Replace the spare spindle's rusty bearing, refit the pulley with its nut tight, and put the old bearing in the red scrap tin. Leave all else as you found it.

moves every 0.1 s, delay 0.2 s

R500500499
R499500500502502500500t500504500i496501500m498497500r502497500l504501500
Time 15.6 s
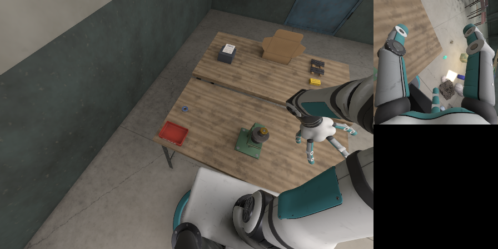C560 R635643308569567474473491404158t500410647i585472647m553573647r447573647l415472647e560529259

R497499502505504500500t500507500i493502500m496494500r504494500l507502500
R492499505509507502500t500510500i491503500m494492500r506492500l509503500
R487500509512510505500t500510500i491503500m494492500r506492500l509503500
R481501513513511507500t500508500i490503500m494492500r506492500l510503500
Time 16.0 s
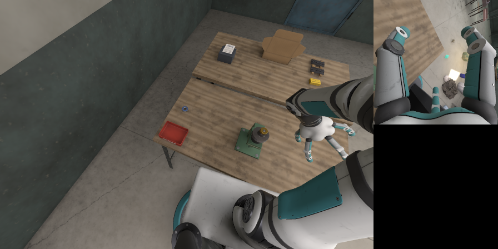C560 R633643309567570475467498406149t500417647i578474647m548567647r452567647l422474647e560529258

R475502518514511509500t500506500i490504500m494492500r506492500l510503500
R471504521513511511500t500505500i490504500m494491500r506491500l510504500
R468506523512510512500t500506500i490503500m494491500r506491500l510504500
R467508523511509514500t500507500i490503500m494491500r506491500l510504500
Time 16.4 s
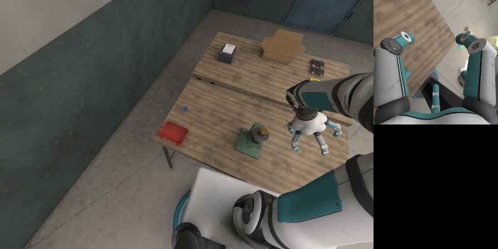C560 R624644316556580479453509412129t500426647i568478647m542558647r458558647l432478647e559529257

R467509523510508515500t500507500i489503500m493491500r507491500l510503500
R470509522509507516500t500508500i489503500m493491500r507491500l511503500
R473509520508506518500t500508500i489504500m493491500r507491500l511503500
R477509517508506518500t500509500i489504500m493491500r507491500l511504500
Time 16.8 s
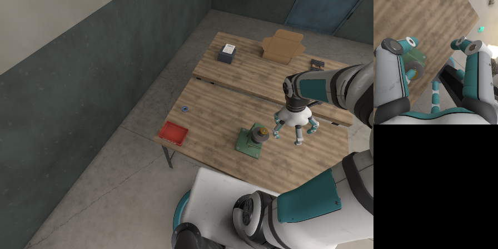C560 R607649327533593487439511422102t500436647i554482647m533546647r467546647l446482647e559529259

R481508514508508516500t500509500i489504500m493491500r507491500l511504500
R485507510508512514500t500509500i489504500m493490500r507490500l511504500
R489506508507515512500t500510500i489504500m493490500r507490500l511504500
R492504505505517508500t500510500i494502500m497495500r503495500l506502500
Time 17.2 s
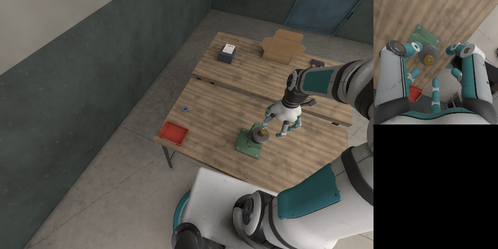C560 R598652334512599494430505429081t500446647i543486647m526537647r474537647l457486647e560529261

R495502503503518505500t500511499i494502499m497495499r503495499l506502499
R498502500502523503500t500511499m498497499r503497499l504501499
R500502499501530501500t500505500i499500500m499499500r501499500l502500500
R500502499500538500500t500509497i485505494m490487494r510487494l515505494
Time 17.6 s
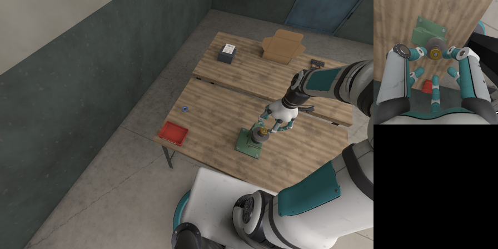C560 R595654336501600500413500450060t500459647i534489647m521529647r479529647l466489647e561530262

R500501499500545500500t500501500i499500500m499499500r501499500l501500500
R501501499500549500500t500503501r499501501
R501501498500550500500t500508498i491503497m495492497r505492497l509503497
R500502498500551500500t500521491i473509485m483477485r517477485l527509485
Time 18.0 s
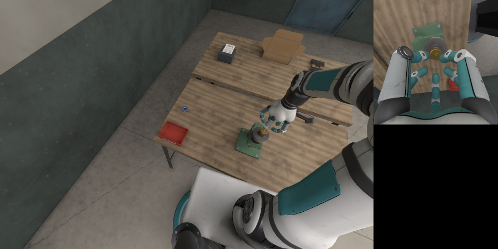C560 R595655336500600500400500508045t500465646i527491645m517523645r484523645l473491645e562530263

R500502499500551500500t500499500i502499501m501502501r499502501l498499501
R500502499500550500500i513496505m508511505r492512505l487496505
R501501499500550500500t500489505
R501501499500551500500t500496502i509497503m506508503l491497503
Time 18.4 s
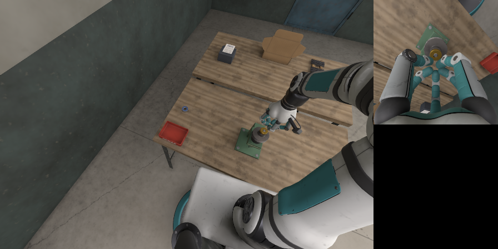C560 R595656336500600500433500574025t500474643i518494641m511515641r489515641l482494641e562530263

R501501499500551500500
R500502499501551500500
R500502499501550500500
R500501498500550500500
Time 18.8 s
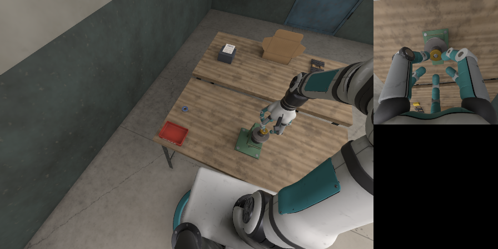C560 R595657336500600500502500600050t500467646i531490646m519526646r481527646l469490646e562530264

R500501498500551500500
R501501499500551500500
R501501499500550500500
R501502499500548500500
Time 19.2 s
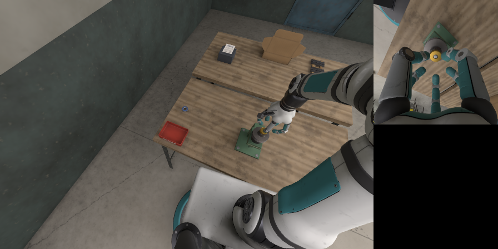C560 R595658336500600500576500565050t500467647i531490646m519527646r481527646l469490646e563531265

R500502499500545500500
R500501498500538500500
R500501498501529500500
R500501499501519500500
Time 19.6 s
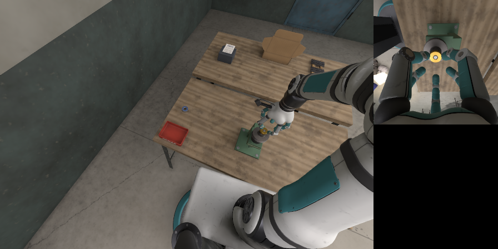C560 R595659336500600499600500505050t500467647i531490646m519527646r481527646l469490646e563531265

R500500499500510500500
R501500499500504500500
hold
hold
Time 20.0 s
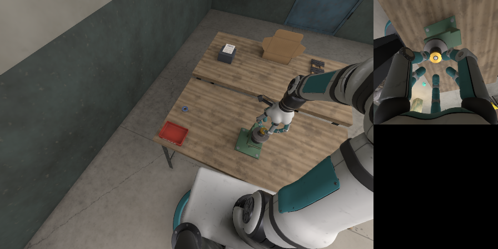C560 R595659336500600500599500486050t500467647i531490646m519527646r481527646l469490646e563531265

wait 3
R500498498
hold
R501499498
hold
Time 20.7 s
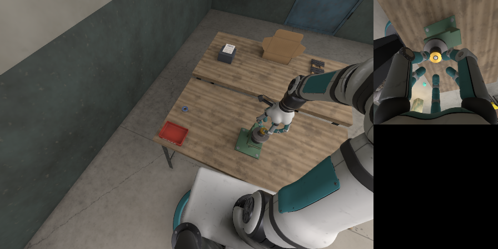C560 R595659336500600500599500486050t500467647i531490646m519527646r481527646l469490646e563531265

hold
R500509499t500501500i499500500m499499500r500499500l501500500
R499518499t500504499i495501499m497496499r502496499l505502499
R500522499t500501500i499500500m499499500r500499500l501500500
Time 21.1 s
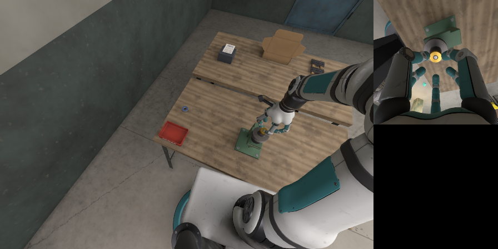C560 R595661336500600500599500486050t500467647i531490646m519527646r481527646l469490646e563531266

R500521499t500503499i496501499m498497499r502497499l504501499
R500516499t500508497i490504496m494491496r506492496l510503496
R500509499t500502501i498501501m499498501r501499501l502501501
R501503499t500503502i498501502m498498502r501498502l502501502
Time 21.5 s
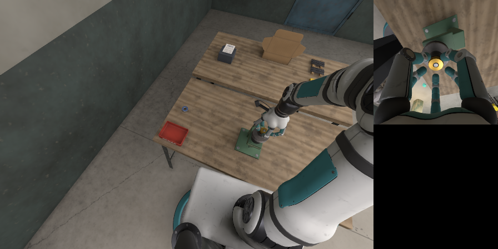C560 R594670336500600500599500486040t500472645i526491645m516522645r483523645l474491645e566533272

Rt500504502i505498502m503504502r497504502l495499502
Rt500505500
Rr498503500l497499500
Rt500506497i490503497m493491497r506492497l510503497
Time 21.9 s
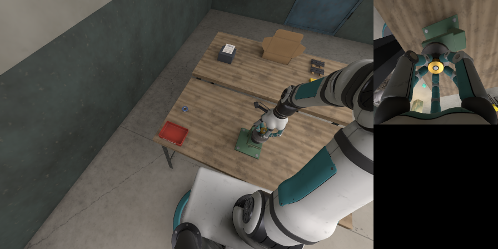C560 R595671336500600500599500486038t500475647i526492647m516522647r483523646l474492647e566534273

Rt500512494i481506492m488483492r512484493l519506492
Rt500516491i476508488m485480488r515480489l524507488
R501499498500497500500i481506490r511485491l519506490
R501499499500489500500
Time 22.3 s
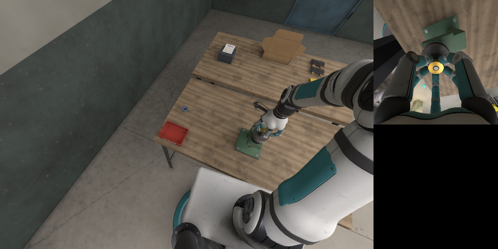C560 R595671336500600500599500486031t500477646i522493645m514519646r486519645l478493645e566534273

R501498499500477500500
R501498498500463500500m489483489r513487491
R501498498500453500500i480502490m492482489l517510489
R501498499500448500500i479497490m495480489r517490490l515514490
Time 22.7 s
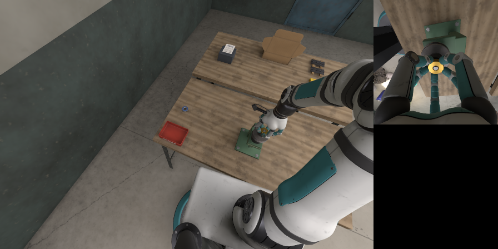C560 R595671336500600500599500510030t500478646i523496645m511520645r483516645l480490645e566534273

R501498499500447500500i478495490m497478489r518491490l513517490
R501498499500447500500
R500499499500447500500m491481489r515489491l515512490
R500499499500448500500i479503489m487483489r511487491l516507491
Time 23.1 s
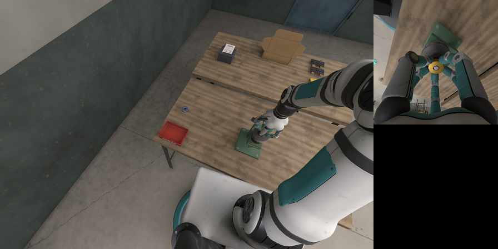C560 R595671336500600500558500582030t500478646i522492646m516518645r488519645l479495645e566534273

R499499499500448500500
R499499499500448500500
R499499499500448500500
R499499499500448500500i479504489r511486491l516506491
